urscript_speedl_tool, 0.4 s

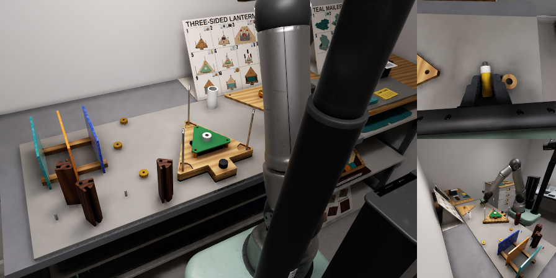R 347 624 844, 51 77 39, 62 0 -79, 22. Base. Camera 660, 4 63 77, 100 -6 0

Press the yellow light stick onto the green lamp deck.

speedl(in_tool([-0.008, -0.002, 0.010, 0.01, 0.02, 0.01]), a=5)
rq_move(204)
set_base([0.000, 0.000, 0.000])
